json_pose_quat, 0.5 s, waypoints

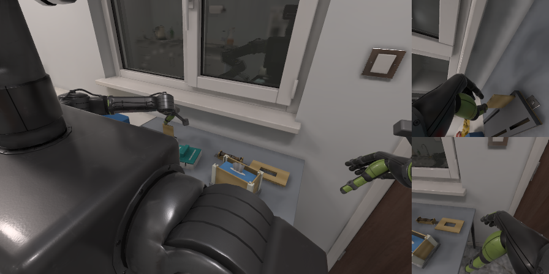R 437 -427 204, 13 56 -82, 98 -22 1, 96, tips 15 -12 123, 21 106 124, 4 106 125, -13 107 122, -28 104 102. L 633 275 104, 13 55 -83, -99 2 -14, 4, tips 15 -33 125, 16 -60 126, 6 -44 74, -10 -40 66, -21 -39 59. Base. Camera -67 -248 541, 78 35 -52, 43 -90 3
{"right": {"position": [0.437, -0.427, 0.204], "rotation": [0.186, -0.744, -0.595, -0.238], "gripper": 0.096, "thumb": [0.015, -0.012, 0.123], "index": [0.021, 0.106, 0.124], "middle": [0.004, 0.106, 0.125], "ring": [-0.013, 0.107, 0.122], "little": [-0.028, 0.104, 0.102]}, "left": {"position": [0.633, 0.275, 0.104], "rotation": [0.253, -0.684, 0.667, 0.152], "gripper": 0.004, "thumb": [0.015, -0.033, 0.125], "index": [0.016, -0.060, 0.126], "middle": [0.006, -0.044, 0.074], "ring": [-0.010, -0.040, 0.066], "little": [-0.021, -0.039, 0.059]}, "base": [0.000, 0.000, 0.000]}

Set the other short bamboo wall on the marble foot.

{"left": {"position": [0.633, 0.275, 0.088], "rotation": [0.254, -0.683, 0.668, 0.152], "gripper": 0.000, "thumb": [0.015, -0.042, 0.125], "index": [0.016, -0.051, 0.126], "ring": [-0.010, -0.040, 0.065], "little": [-0.022, -0.039, 0.059]}}
